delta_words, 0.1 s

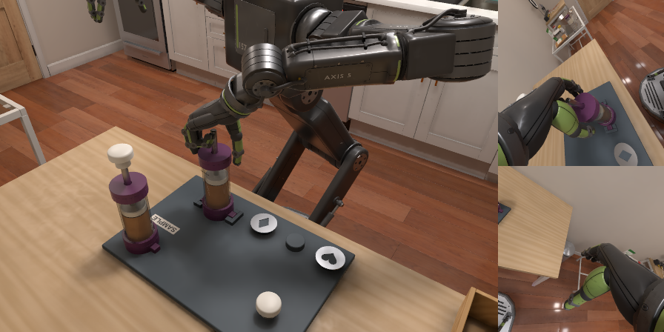R -318 292 1007, 1 100 1, -80 1 -60, 96, tips 15 -12 123, 21 106 124, 4 106 125, -13 107 122, -28 104 102. L -65 444 623, -1 100 -1, 88 1 -48, 75, tips 15 -2 124, 23 -92 125, 7 -92 125, -10 -40 65, -22 -39 60. Base. Camera 615, 0 61 79, 100 0 0

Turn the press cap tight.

R right 0 L away 1 tipaway 1 ccw 20 open 1t500500500i500500500m499500500r500500500l501500499 B500500500
